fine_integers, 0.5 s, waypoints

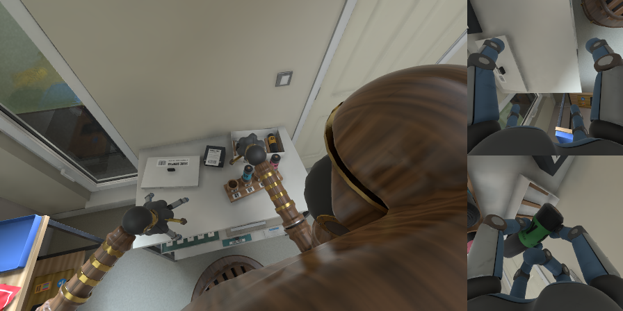R 560 -471 236, 62 -40 -68, 45 -53 72, 7, tips 0 -52 180, 22 2 179, 0 -26 114, -23 2 179. L 476 49 202, 30 -15 -94, -95 -7 -30, 195, tips 0 110 179, 110 0 179, 0 -110 179, -110 0 179. Base. Camera 92 -42 1050, 46 -33 -83, -58 -81 0
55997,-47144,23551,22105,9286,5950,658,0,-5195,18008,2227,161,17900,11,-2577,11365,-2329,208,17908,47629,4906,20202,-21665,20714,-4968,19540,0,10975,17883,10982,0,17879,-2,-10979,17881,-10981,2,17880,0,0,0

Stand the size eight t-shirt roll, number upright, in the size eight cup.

49149,-48293,24159,22415,3815,11667,0,0,-4753,17901,2210,-14,17866,12,-2567,11365,-2252,21,17875,47612,4907,20221,-21664,20711,-4974,19540,0,10976,17883,10982,0,17879,-1,-10979,17881,-10981,2,17880,-5,-4,0
